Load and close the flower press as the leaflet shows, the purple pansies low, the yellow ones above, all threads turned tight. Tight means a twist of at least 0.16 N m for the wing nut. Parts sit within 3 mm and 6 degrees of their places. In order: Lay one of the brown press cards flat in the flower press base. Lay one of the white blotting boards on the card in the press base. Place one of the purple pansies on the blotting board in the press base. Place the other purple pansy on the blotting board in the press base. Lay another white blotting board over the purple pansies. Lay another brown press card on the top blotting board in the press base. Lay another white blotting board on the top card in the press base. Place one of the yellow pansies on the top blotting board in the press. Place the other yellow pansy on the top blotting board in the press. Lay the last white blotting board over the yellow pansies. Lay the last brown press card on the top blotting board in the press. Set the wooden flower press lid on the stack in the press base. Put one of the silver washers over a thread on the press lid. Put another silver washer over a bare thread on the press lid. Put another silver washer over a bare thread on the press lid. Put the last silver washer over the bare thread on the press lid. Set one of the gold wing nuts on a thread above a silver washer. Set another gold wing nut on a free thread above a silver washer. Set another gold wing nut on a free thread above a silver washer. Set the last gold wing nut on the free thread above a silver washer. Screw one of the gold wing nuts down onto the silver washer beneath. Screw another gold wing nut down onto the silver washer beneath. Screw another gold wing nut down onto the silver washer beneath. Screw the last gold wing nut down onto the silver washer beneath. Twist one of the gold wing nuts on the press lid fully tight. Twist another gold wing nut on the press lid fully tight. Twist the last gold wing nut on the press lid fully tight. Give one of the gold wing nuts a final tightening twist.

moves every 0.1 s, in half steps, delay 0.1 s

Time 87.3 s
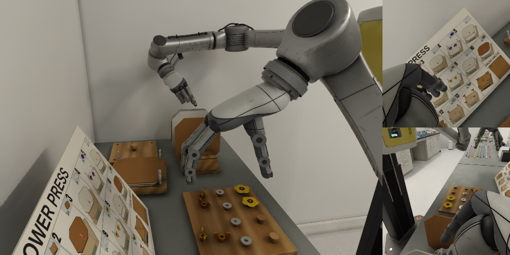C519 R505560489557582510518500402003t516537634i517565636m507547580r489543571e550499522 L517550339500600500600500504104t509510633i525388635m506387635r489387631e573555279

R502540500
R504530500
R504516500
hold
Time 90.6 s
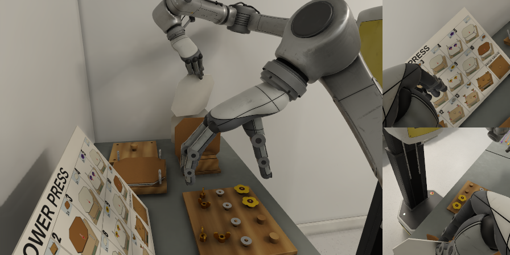C519 R507532474522588543545530416000t518544634i519557635m507549568r489547560e552480522 L517550339500600500600500504104t509510633i525388635m506387635r489387631e573555279

R473534452518474525500
R475538454518474525500e465510462
R475540454516474525500e467510462
R477540456516472525500e467512460
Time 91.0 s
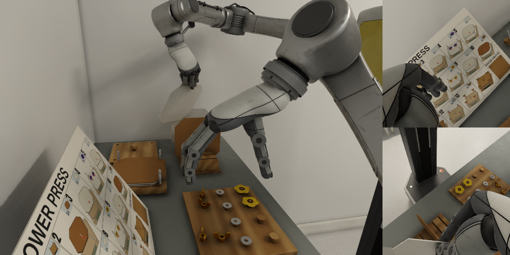C519 R500540465498583556552549430000t518544634i519557635m507549568r489547560e545482514 L517550339500600500600500504104t509510633i525388635m506387635r489387631e573555279

R477540458516472525500
R477542458518474525500
R477544460518474525500
R477546462516472525500
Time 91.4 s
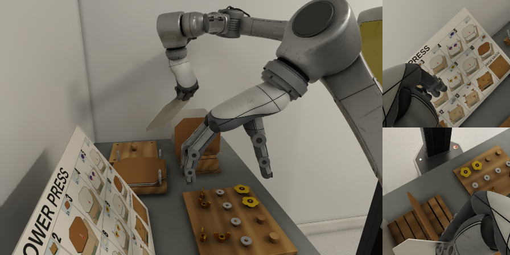C519 R493549456472572563554566448000t518544634i519557635m507549568r489547560e539485506 L517550339500600500600500504104t509510633i525388635m506387635r489387631e573555279

R477548464516472525500
R479550463518474525500
R479552465518474525500
R480554467516472525500
